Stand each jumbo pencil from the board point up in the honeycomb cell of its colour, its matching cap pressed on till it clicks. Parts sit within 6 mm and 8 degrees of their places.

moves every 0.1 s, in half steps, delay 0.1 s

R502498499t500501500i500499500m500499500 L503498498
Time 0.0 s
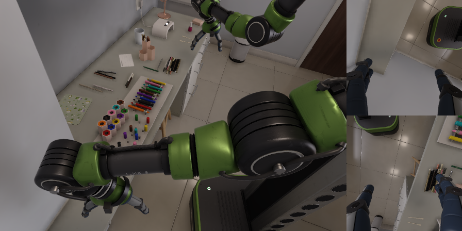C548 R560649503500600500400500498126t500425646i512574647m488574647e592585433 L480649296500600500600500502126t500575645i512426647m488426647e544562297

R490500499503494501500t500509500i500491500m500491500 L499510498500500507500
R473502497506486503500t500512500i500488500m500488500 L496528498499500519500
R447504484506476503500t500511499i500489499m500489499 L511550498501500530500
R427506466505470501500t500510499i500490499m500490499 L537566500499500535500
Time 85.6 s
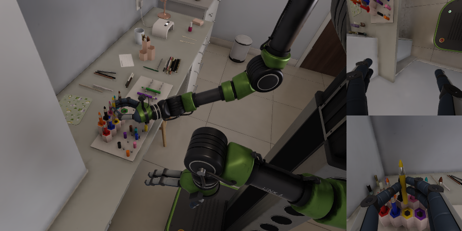C548 R461661397404509526526500597007t500486645i512510647m488510646e592608401 L517646308455588515584547473126t500575645i512426647m488426647e609590279

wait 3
R500500500
R500500503
hold
hold
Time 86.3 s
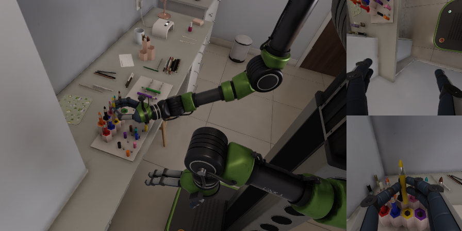C548 R461661397404509525526500597007t500486645i512510647m488510646e591608401 L517646308455588515584547473126t500575645i512426647m488426647e609590279

R500500500
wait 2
R500520500500498497500
R502542501498498496500
R502558501
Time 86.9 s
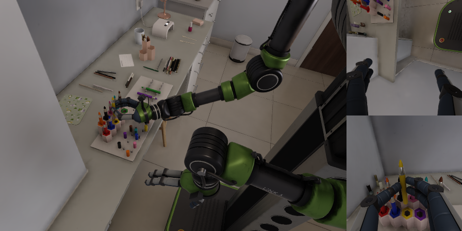C548 R461662397404510525525500597007t500486645i512510647m488510646e590608401 L517646308455588515584547473126t500575645i512426647m488426647e609590279

R502564501
R500560500
R500556500
R500548500
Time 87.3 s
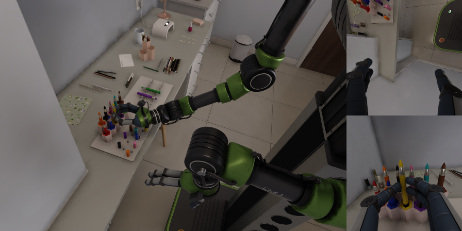C548 R461673397404511524525500597007t500486645i512510647m488510646e582608401 L517646308455588515584547473126t500575645i512426647m488426647e609590279

R503540500t500507497i500493497m500494497
R503528500t500502499i500498499m500498499
Rt500499500i500501500m500501500
Rt500498500i500502500m500502500
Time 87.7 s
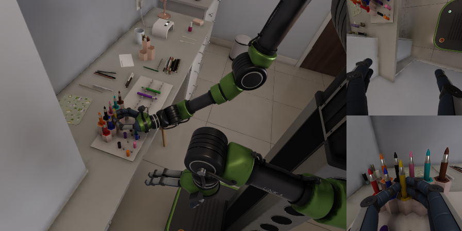C548 R461678397404511525525500597009t500485645i512511647m488511646e576607401 L517646308455588515584547473126t500575645i512426647m488426647e609590279

R500500500t500497500i500503500m500503500
hold
Rt500499500i500504500m500503500
Rt500501500m500503500
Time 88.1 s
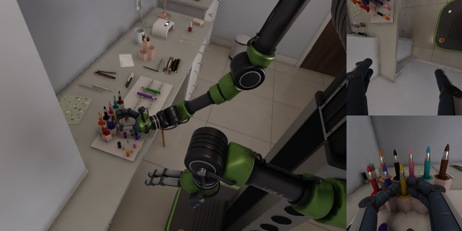C548 R461678397404511525525500597015t500482645i512514647m488514646e576607401 L517646308455588515584547473126t500575645i512426647m488426647e609590279

Rt500501500i500502500
hold
hold
R517488499
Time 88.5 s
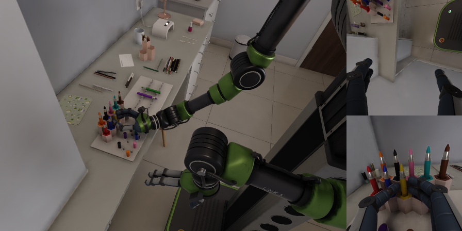C548 R461678397404511525525500597016t500483645i512516647m488516646e576607401 L517646308455588515584547473126t500575645i512426647m488426647e609590279

R533476502503498500500
R548466512514486496500t500499501
R554462523527472494500
R555464535540458490500
